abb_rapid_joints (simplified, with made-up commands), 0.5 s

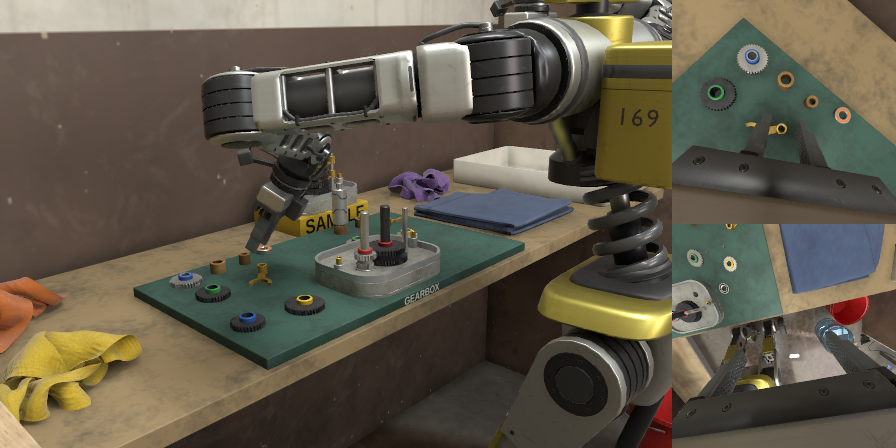R joints 124 72 -87 129 -59 110 -117, 280 -270 1139, 0 0 -100, 0 -100 0, 110. L joints 83 39 -103 101 -130 76 99, 525 207 882, 44 23 -87, 46 -89 0, 35. Torso joints 426. Base. Camera -356 856 1228, 69 -66 -28, -70 -72 -3
T_ROB_R: MoveAbsJ [123.6,72.3,-87.0,129.0,-58.7,109.6,-117.5], v10, fine, tool0;
T_ROB_R: g_MoveTo 110.0;
T_ROB_L: MoveAbsJ [83.1,39.4,-103.2,100.7,-129.8,76.3,98.8], v10, fine, tool0;
T_ROB_L: g_MoveTo 34.9;
Set_torso [425.5];
Set_base [0.0,0.0,0.0];

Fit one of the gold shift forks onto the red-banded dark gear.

T_ROB_L: MoveAbsJ [81.7,38.9,-103.6,99.8,-131.2,75.1,99.1], v20, fine, tool0;
Set_base [0.1,0.0,0.0];
